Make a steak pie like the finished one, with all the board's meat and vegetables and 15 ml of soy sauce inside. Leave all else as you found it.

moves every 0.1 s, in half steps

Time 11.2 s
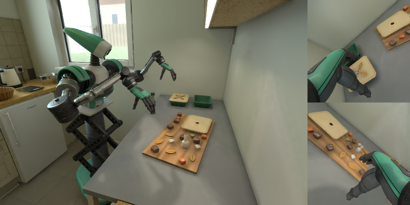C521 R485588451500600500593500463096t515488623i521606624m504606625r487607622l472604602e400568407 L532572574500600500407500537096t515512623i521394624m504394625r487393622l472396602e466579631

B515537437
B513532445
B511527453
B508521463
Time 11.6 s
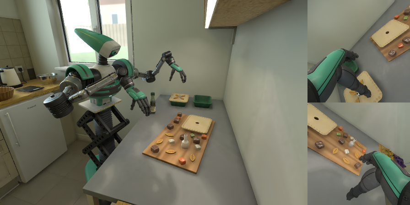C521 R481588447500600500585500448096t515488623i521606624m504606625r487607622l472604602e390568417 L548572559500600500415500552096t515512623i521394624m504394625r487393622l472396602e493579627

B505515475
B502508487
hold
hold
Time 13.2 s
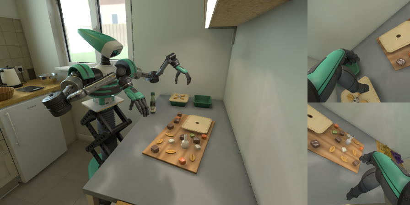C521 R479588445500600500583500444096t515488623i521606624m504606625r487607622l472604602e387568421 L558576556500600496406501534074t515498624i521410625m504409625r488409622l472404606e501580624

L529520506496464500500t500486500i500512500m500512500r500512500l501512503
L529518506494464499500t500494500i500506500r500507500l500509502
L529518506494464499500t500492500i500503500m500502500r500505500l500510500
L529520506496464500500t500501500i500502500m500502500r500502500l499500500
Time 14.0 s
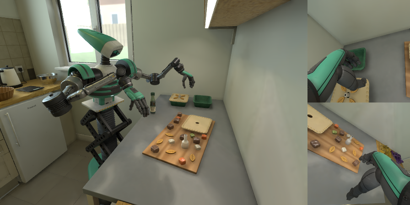C521 R479588445500600500583500444096t515488623i521606624m504606625r487607622l472604602e387568421 L571585558504599488402502479039t515478624i521426625m504423625r488422622l473421609e503583618

L530520506496466500500i500498501
L532522507495464497500
L532522507496464496500
L533522506496464496500
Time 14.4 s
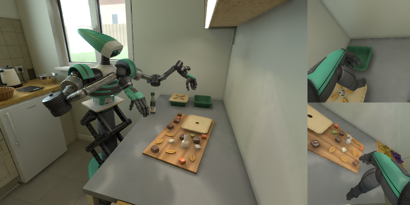C521 R479588445500600500583500444096t515488623i521606624m504606625r487607622l472604602e387568421 L578590560509599485411501454043t515482624i521424626m504424625r488423622l473421609e505586613

L533522506495464497500
L535524506497464496500
L535524506497464496500
L535524506496464496500
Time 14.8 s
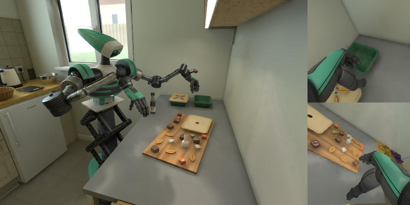C521 R479588445500600500583500444096t515488623i521606624m504606625r487607622l472604602e387568421 L586595561515598486427501431043t515482624i521424626m504424625r488423622l473421609e507587605

L535524506496464496500
L535524506496464496500
L535526506496464494500
L538528506498464495500
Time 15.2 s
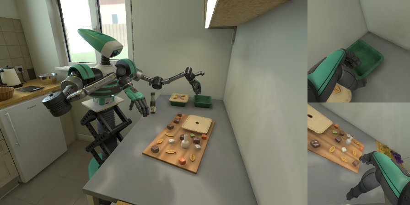C521 R479588445500600500583500444096t515488623i521606624m504606625r487607622l472604602e387568421 L594601562522597487449501414043t515482624i521424626m504424625r488423622l473421609e509587597

L536526505498466495500
L531524505497470496500
L525520504497476496500
L517514502497484496500
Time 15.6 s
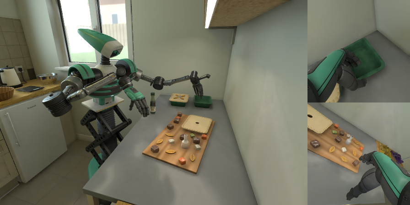C521 R479588445500600500583500444096t515488623i521606624m504606625r487607622l472604602e387568421 L602606563527596491469500405043t515482624i521424626m504424625r488423622l473421609e511585587

L508506502499492497500
hold
hold
hold
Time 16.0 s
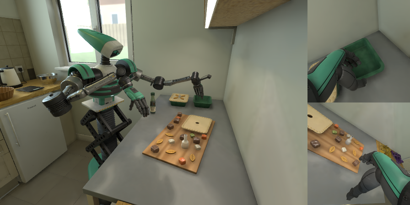C521 R479588445500600500583500444096t515488623i521606624m504606625r487607622l472604602e387568421 L603607564528596492473500404043t515482624i521424626m504424625r488423622l473421609e512585586

L503516499t500499500i500501499m500501500r500501500l500501500
L507532499
L508540497l500501500
L506538496500502500500t500498500i500502500m500502500r500503500l500502500
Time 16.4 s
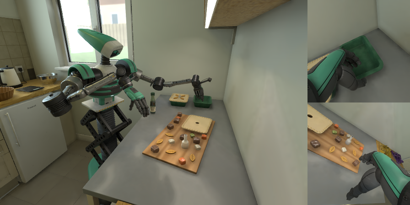C521 R479588445500600500583500444096t515488623i521606624m504606625r487607622l472604602e387568421 L604614563528596492473500404042t515481624i521425625m504425625r488424622l473422609e511586585

L504536497t500496500i500501500m500501500l500503500e497506501
L501532498t500499500m500502500r500502500l500502500e498506504
L500528500t500496500i500501500m500501500e496508503
L499524502t500491499i500504500m500503500
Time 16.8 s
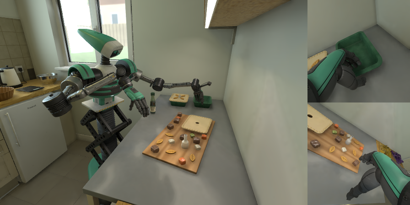C521 R479588445500600500583500444096t515488623i521606624m504606625r487607622l472604602e387568421 L605621563528596492472500404037t515478624i521427625m504427625r488426622l472424609e510588585

L500514500t500499500i500500501m499500500
Lt500503500m500499500
Li500498500m500499500
Lt500499500i500504499m500503500r500503500l500503500
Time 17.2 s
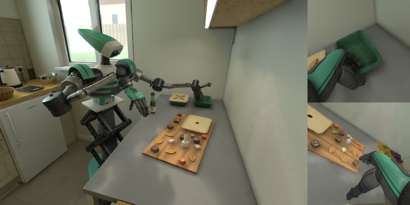C521 R479588445500600500583500444096t515488623i521606624m504606625r487607622l472604602e387568421 L605622563528596492472500404037t515479624i521427625m504426625r488426622l472424609e510588585

Lt500496500i500506499m500505500r500505500l500505500
Li500504500r500505500
Lt500497500i500503500m500505500r500505500l500505500
Lt500497500i500503500m500505500r500505500l500505500
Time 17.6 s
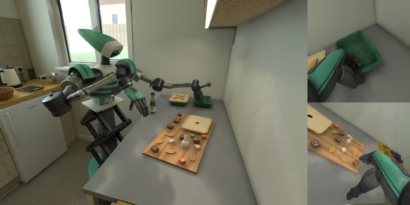C521 R479588445500600500583500444096t515488623i521606624m504606625r487607622l472604602e387568421 L605622563528596492472500404027t515474624i521432625m504433625r488432622l472430609e510588585

Li500504500m500505500r500505500l500505500
Lt500497500m500505500r500505500l500505500
Lt500497500i500503500m500505500r500505500l500505500
Lt500497500i500504500m500505500r500505500l500505500
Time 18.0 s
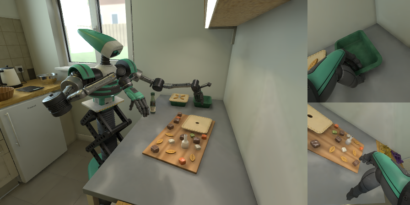C521 R479588445500600500583500444096t515488623i521606624m504606625r487607622l472604602e387568421 L605622563528596492472500404018t516471624i521436625m504439625r488439622l472436609e510588585

Lt499496500m500505500r500505500l500505500
Lt499496500i500504500m500505500r500505500l500505500
Lt500496500i500504500m500501500r500506500l500506500
Lt500501500i500504500m500499500r500500499l500506500
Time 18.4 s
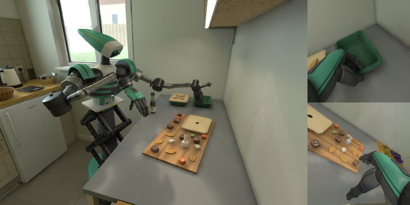C521 R479588445500600500583500444096t515488623i521606624m504606625r487607622l472604602e387568421 L605622563528596492472500404012t515469625i521441625m504442626r487443623l472443609e510588585

Li500504501r500499499l501505500
Li500504501l501501500
Li500505500
Lt500495499i500503498m500501499l500501499
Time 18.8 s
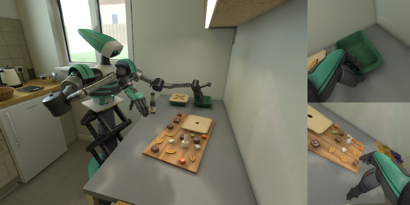C521 R479588445500600500583500444096t515488623i521606624m504606625r487607622l472604602e387568421 L605622563528596492472500404013t515471625i521444626m504441626r487442621l473445610e510588585

Lt501489497i500505497m500503498r500501500
Lt501482495i499508496m500505498
Lt502481495i499510497r500502499l501501500
Lt502483495
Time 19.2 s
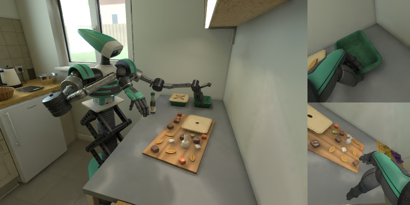C521 R479588445500600500583500444096t515488623i521606624m504606625r487607622l472604602e387568421 L605622563528596492472500404009t515468624i521444626m504443624r487443621l472445609e510588585

hold
L499498502
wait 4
L499496502
hold
Lr500500501
hold
hold
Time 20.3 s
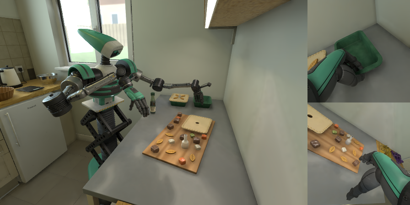C521 R479588445500600500583500444096t515488623i521606624m504606625r487607622l472604602e387568421 L605622563528596492472500404009t515468624i521445626m504443625r487443622l473445609e510588585

L488498487500504500500r500502499
L476498472500508500500
L469498460498510499500
L468498457498510499500
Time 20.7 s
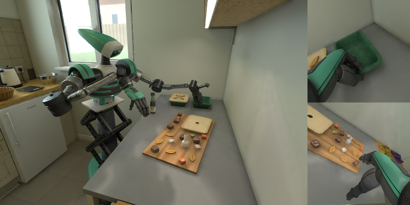C521 R479588446500600500583500444096t515488623i521606624m504606625r487607622l472604602e387568421 L600622558528595490467500406009t515468624i521444626m504443625r487443621l473445609e509591586

L468498457499510502500
L467498459499510502500
L467498459500510500500
L469496460500508500500t501484494i499511495m501504498
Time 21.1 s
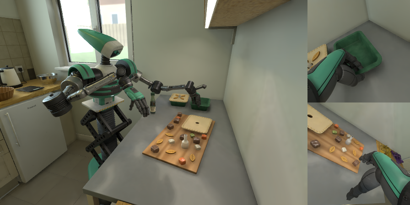C521 R479588445500600500583500444096t515488623i521606624m504606625r487607622l472604602e387568421 L593622549527596489460501409009t515467624i521444626m504443625r487443621l473445609e507594586

L469498460499508502500
L469498460497508501500
L469496460498506499500
L469496460500506500500e497502492
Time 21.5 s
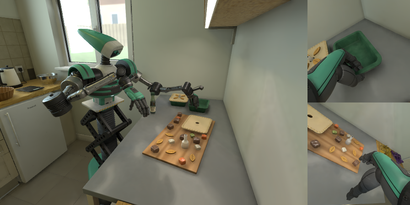C521 R479588445500600500583500444096t515488623i521606624m504606625r487607622l472604602e387568421 L587622540527595487455500411009t515467624i520444626m504443624r487443621l473446609e505597584

L473496464500506500500
L478496473499504502500t501488497i500508497m500503499r501500500l500501500
L486498484t500496499i500503499m500501500r501500500
Lt500501500i500499500m500499500r500499500l500499500
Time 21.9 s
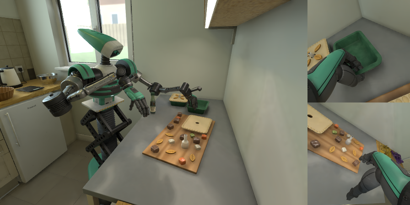C521 R479588445500600500583500444096t515488623i521606624m504606625r487607622l472604602e387568421 L583622535526596486453500412010t515468624i520443626m504443625r488443621l472446609e505597582

L498496499t500501500i500499500m500499500r499499500l500498500
Lt500501500i500498500m500498500r499498500
Lt500502500i500498500m500497500r500497500l500497500
Lt500505500i500493500m500494500r500492500l500494500
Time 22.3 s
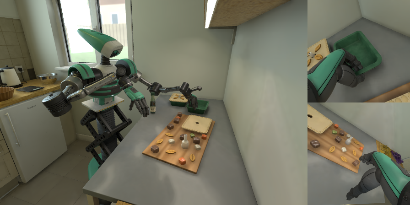C521 R479588445500600500583500444096t515488623i521606624m504606625r487607622l472604602e387568421 L583621534526596486453500412015t515471624i520441626m504440625r487440621l473443609e505597582

Lt500510500i500487500m500488501r500488500l500483500
Lt500508500i500488500m500489501l500484500
Lt500504500m500492500r500492500
Ll500495500
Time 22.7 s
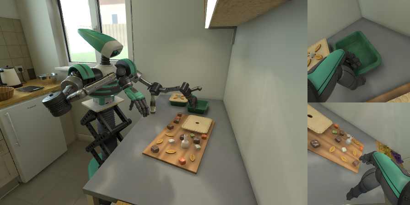C521 R479588445500600500583500444096t515488623i521606624m504606625r487607622l472604602e387568421 L583621535526596486453500412035t515479624i520428626m504428625r487428621l473427609e505597582

Ll500498500
hold
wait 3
R502504514507500495500t500505501i500495501m500494500r500494500l500496502 L500476500t500503500i501497499m500497500r500497500l500497500
R503508530514498489500t500511501i500489501m500489500r500489500l500492504 L500452500
